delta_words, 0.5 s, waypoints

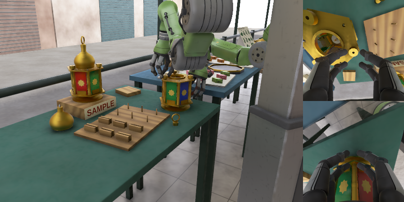R 192 381 1153, -31 93 -20, 55 0 -83, 16, tips 19 -16 146, 18 16 147, -18 17 146, -18 -16 146. L 49 256 1075, -8 99 9, -73 1 -69, 29, tips 19 23 147, 18 -23 147, -18 -23 147, -18 23 146. Base. Camera 422, 0 34 94, 100 0 0

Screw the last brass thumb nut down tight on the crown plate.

R right 1 down 7 near 2 tipright 1t500500500i500500500m500504504r500499501 L left 5 down 2 near 16 ccw 62 close 1t500501500i500500500m500501499r500500500 B500500500
